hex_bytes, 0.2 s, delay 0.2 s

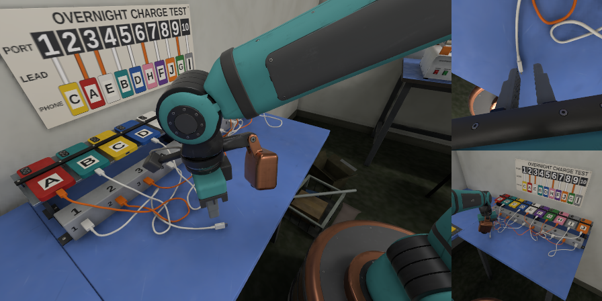R -35 341 267, 5 100 2, -30 -1 96, 21. Camera 403, -1 59 80, 100 2 0

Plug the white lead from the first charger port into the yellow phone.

800800800800800800CF6
